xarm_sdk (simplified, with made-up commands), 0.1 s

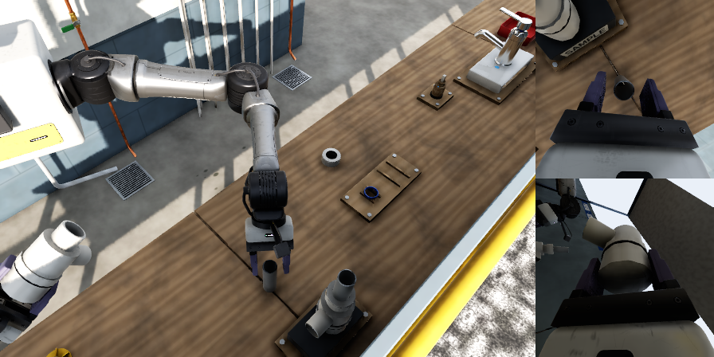R 531 40 287, -20 86 47, -47 -50 73, 67. L 611 440 121, 49 -20 -85, -37 -93 0, 54. Base. Camera 934 282 901, -55 26 -80, 43 90 0
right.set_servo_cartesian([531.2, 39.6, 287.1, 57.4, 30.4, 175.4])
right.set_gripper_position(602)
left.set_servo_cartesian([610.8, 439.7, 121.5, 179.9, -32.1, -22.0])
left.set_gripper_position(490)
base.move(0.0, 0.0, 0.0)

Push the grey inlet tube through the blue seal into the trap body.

right.set_servo_cartesian([531.3, 39.6, 287.5, 57.3, 30.4, 175.3])
right.set_gripper_position(527)
left.set_servo_cartesian([610.3, 438.8, 103.5, 180.0, -32.2, -22.0])
